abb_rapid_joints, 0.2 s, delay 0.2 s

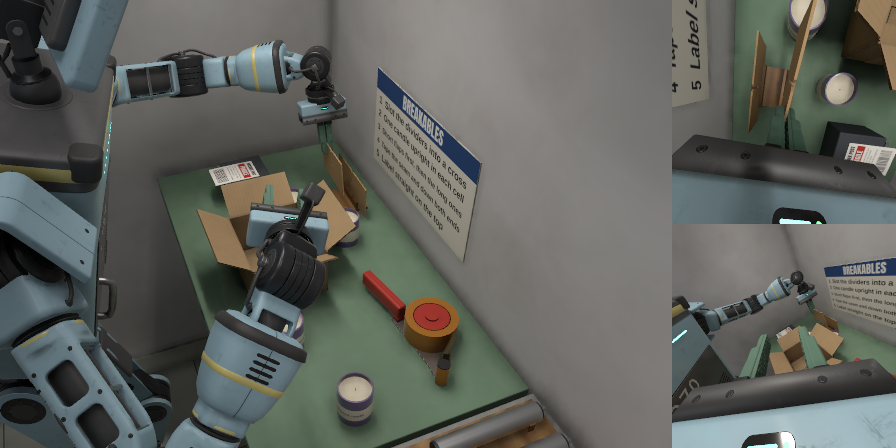R joints 48 48 -17 124 -62 56 -24, 395 -127 1209, 11 99 -12, 97 -13 -21, 40. L joints 76 49 -53 71 -101 90 -68, 562 387 963, 7 -22 -97, -99 -11 -5, 2. Torso joints 490. Base. Camera 306 -920 1794, 16 76 -63, 98 -20 1
T_ROB_R: MoveAbsJ [47.7,48.0,-17.0,123.8,-62.3,56.0,-23.9], vmax, fine, tool0;
T_ROB_R: g_MoveTo 40.3;
T_ROB_L: MoveAbsJ [75.9,48.6,-53.1,71.2,-101.0,90.4,-68.3], vmax, fine, tool0;
T_ROB_L: g_MoveTo 2.0;
Set_torso [490.2];
Set_base [0.0,0.0,0.0];

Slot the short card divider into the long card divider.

T_ROB_R: MoveAbsJ [57.6,33.0,-33.6,113.4,-79.6,52.9,-30.7], vmax, fine, tool0;
T_ROB_L: MoveAbsJ [75.4,48.2,-43.6,75.0,-85.2,88.8,-76.1], vmax, fine, tool0;
T_ROB_L: g_MoveTo 0.0;
